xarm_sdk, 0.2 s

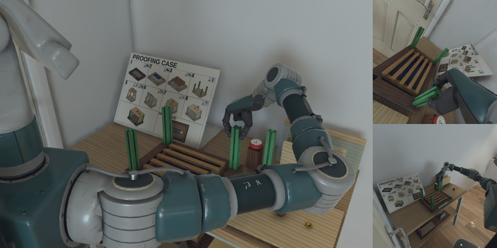R 566 -304 161, 1 4 -100, 41 91 4, 18, tips 16 29 124, 24 62 126, 7 62 125, -10 43 56, -22 42 51. Base. Camera -279 -318 662, 86 17 -49, 19 -98 -1
arm.set_servo_cartesian([566.1, -304.1, 160.7, 177.5, -0.2, 155.8])
arm.set_gripper_position(162)
arm.move_thumb(15.6, 28.7, 124.4)
arm.move_index(24.0, 61.8, 125.7)
arm.move_middle(6.7, 62.1, 125.5)
arm.move_ring(-10.3, 42.6, 56.2)
arm.move_little(-22.1, 42.1, 51.2)
base.move(0.0, 0.0, 0.0)

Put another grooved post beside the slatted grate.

arm.set_servo_cartesian([566.0, -304.2, 158.0, 177.6, -0.3, 155.8])
arm.set_gripper_position(171)
arm.move_thumb(15.6, 27.7, 124.4)
arm.move_index(24.0, 62.7, 125.7)
arm.move_middle(6.7, 63.2, 125.5)
arm.move_ring(-10.6, 42.1, 55.7)
arm.move_little(-21.7, 42.1, 51.2)
base.move(0.1, 0.1, 0.0)
